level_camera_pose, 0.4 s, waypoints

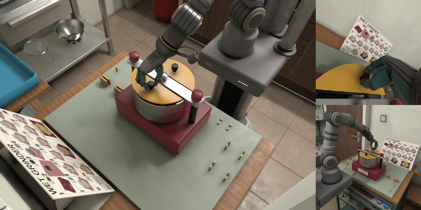R -20 575 497, 0 100 -3, -94 -1 -35, 14, tips 13 25 105, 20 52 106, 6 52 105. Base. Camera 828, 0 81 59, 100 0 0
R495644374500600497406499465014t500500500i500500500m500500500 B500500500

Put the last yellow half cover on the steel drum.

R495648374500600497406499465000t502517495i499490496m500493497
